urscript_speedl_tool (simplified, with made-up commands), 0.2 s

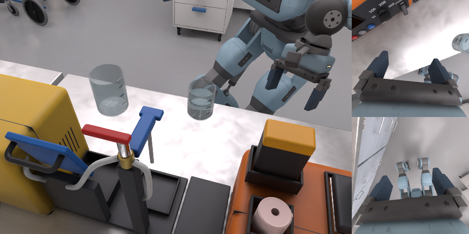R -47 385 943, 0 100 0, -47 0 88, 94. L 265 429 478, -20 94 -29, -61 11 79, 94. Camera 1520, 0 73 69, 100 0 0

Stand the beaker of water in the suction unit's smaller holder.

right: speedl(in_tool([0.000, 0.000, 0.000, 0.00, 0.00, 0.00]), a=5)
right: rq_move(0)
left: speedl(in_tool([-0.032, 0.062, 0.089, -0.05, 0.46, 0.00]), a=5)
left: rq_move(0)
